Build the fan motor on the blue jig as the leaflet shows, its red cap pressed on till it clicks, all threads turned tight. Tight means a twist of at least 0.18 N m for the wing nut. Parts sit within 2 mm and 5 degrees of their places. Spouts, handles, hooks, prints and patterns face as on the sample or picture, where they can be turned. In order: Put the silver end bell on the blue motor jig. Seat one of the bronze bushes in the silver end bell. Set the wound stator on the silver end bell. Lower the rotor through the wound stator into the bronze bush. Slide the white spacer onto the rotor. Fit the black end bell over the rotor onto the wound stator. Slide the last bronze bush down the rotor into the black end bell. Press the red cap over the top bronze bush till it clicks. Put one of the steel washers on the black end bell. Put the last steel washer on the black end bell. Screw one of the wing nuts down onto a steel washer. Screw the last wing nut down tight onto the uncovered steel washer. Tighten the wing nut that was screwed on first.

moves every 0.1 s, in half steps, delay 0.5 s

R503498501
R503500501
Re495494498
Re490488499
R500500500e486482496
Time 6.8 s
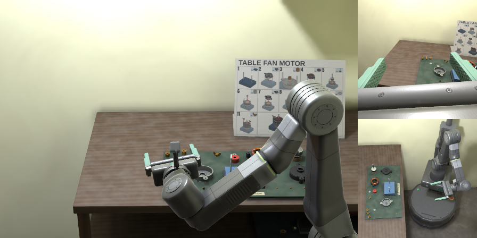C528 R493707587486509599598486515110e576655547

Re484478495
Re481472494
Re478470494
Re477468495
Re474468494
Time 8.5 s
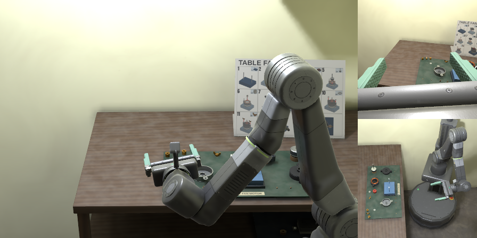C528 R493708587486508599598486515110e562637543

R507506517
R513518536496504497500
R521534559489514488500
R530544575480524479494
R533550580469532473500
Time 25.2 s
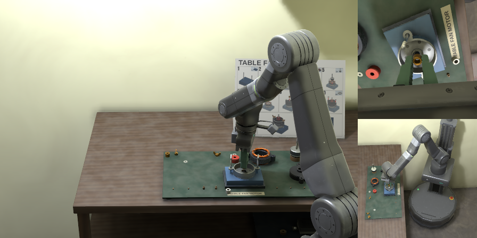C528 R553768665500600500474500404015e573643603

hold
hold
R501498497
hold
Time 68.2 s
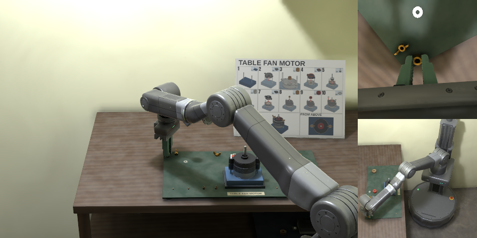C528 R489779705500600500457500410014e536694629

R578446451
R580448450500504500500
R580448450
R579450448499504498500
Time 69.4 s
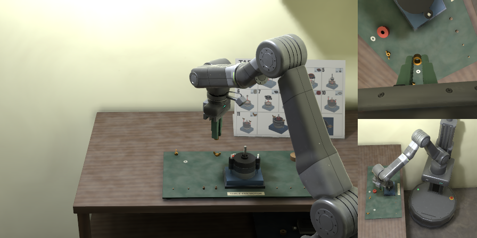C528 R533747678500600500452500413014e567645603

R518506488
R506506494
hold
hold
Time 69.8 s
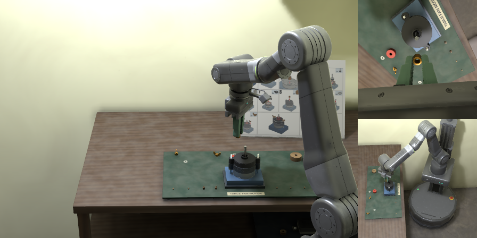C528 R549740668499600500450500413014e579637592

hold
hold
hold
R499500498
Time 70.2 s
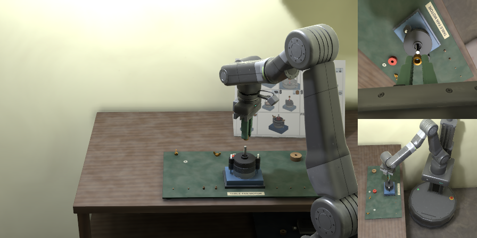C528 R554740665500600500450500413014e581635590

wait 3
R501512497500502500500
R501524497
R501528497
R501522497
R501518497
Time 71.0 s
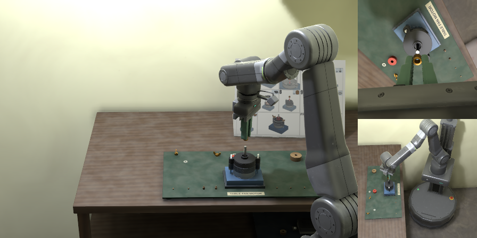C528 R553741665500600500450500413014e581636590

R501518497
R501528497
R501538497
R501532497
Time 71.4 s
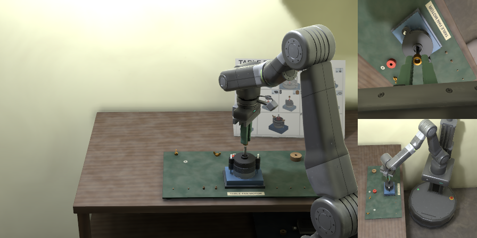C528 R553746665500600500449500414014e580636592

R501522497
R501514497
R501510497
hold
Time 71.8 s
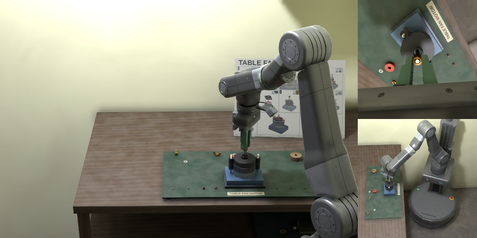C528 R553751665500600500449500414014e578638594

hold
R501498497
hold
hold
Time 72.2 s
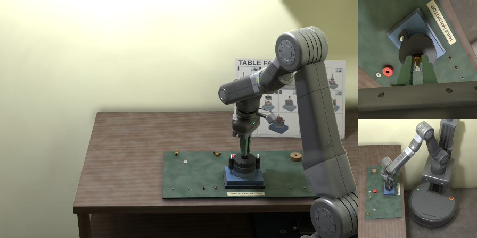C528 R553756665500600500449500414014e577639597

hold
R499498498500500500510
R499498498500500500509
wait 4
R501496497
R502488499
R502484499
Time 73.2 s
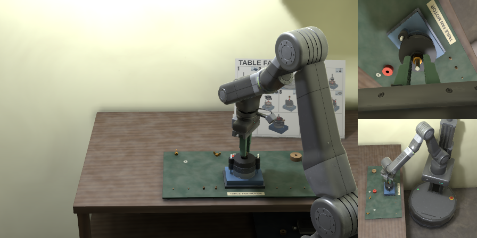C528 R553756665500600500449500414024e577639597

R501488497
hold
hold
R501498497500500500487
hold
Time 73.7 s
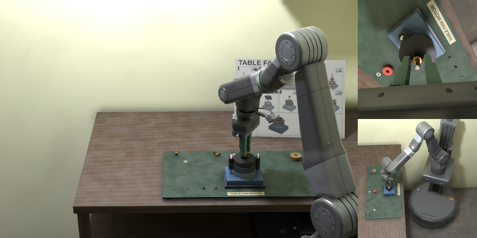C528 R553755666500600500449500414023e577639596

hold
R501500497
hold
hold
R501502497
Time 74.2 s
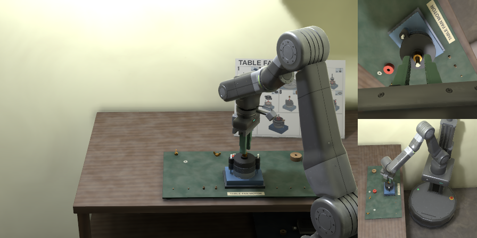C528 R553754665500600500449500414023e577639596

R501508497
R501514497
R501516497
R501520497
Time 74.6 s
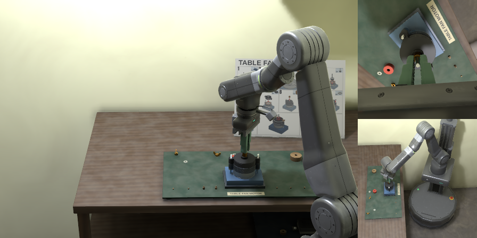C528 R553754665500600500449500414010e577639596

R501526497
R501532497
R500500500500500500500
hold
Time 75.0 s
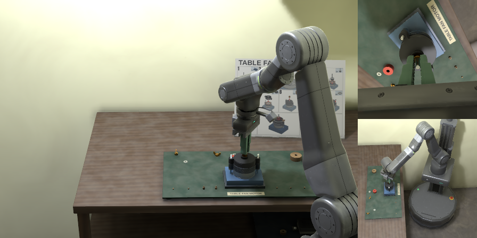C528 R553755665500600500449500414010e577639597

hold
hold
hold
R499498498
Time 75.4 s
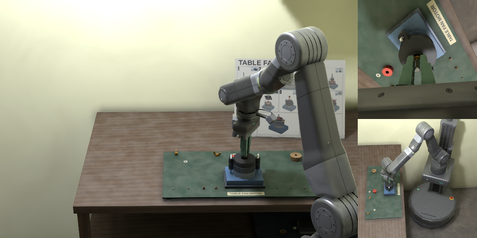C528 R553756665500600500449500414010e576639597

R501482497
R501464497
R502452499
R499452503500500500504
R497466515500502500500
R496486530500504500517
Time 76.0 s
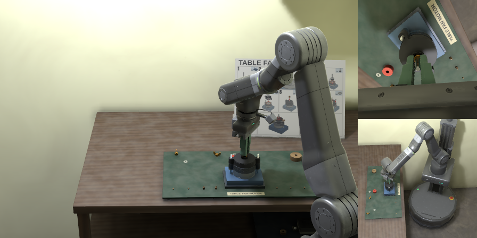C528 R553756666500600500449500414010e576640597

R493514549500506500500
R490538565500510500524
R490558574500512500500
R489568572502512499503
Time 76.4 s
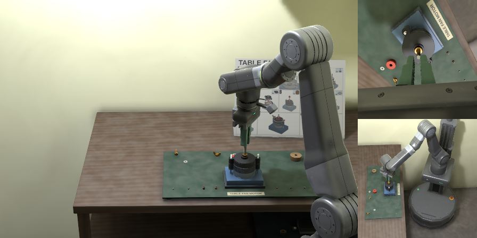C528 R553747667500600500449500414010e579637593

R491572567502512499500
R491572558501512502500
R493566545501510502500
R496554530502506499500
